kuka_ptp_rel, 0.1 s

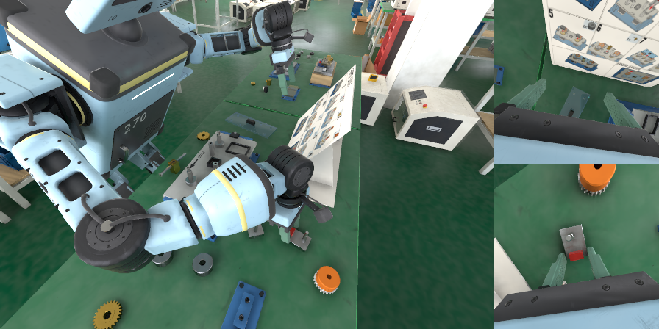R joints 107 24 -77 80 -113 90 67, 623 -139 26, 18 -3 -98, -23 -97 -1, 41. L joints 107 63 -51 121 -97 105 53, 480 320 197, 31 0 -95, 1 -100 0, 110. Torso joints 349. Base. Camera 615 -452 533, -25 68 -69, 93 36 2

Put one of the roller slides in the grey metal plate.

R: PTP_REL {A1 -0.03, A2 -0.01, A3 -0.02, A4 -0.05, A5 -0.01, A6 -0.02, A7 -0.01}
R: GRIP(9.0)
